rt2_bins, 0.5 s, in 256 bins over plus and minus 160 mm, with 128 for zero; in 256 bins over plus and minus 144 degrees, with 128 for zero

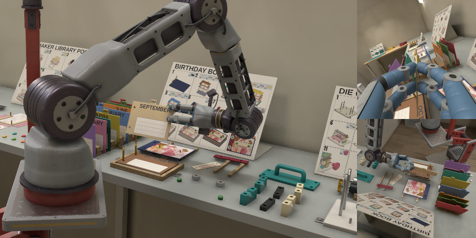R 617 398 160, -75 65 -8, 63 68 -38, 0, tips 18 -5 146, 18 6 146, -18 6 145, -18 -6 145. Base. Camera 325 -1056 557, 20 94 -27, 98 -19 6

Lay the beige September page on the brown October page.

0 129 95 108 101 145 120 255 128 128 128 128 128 128 128 128 128 128 128 128 128 128 128
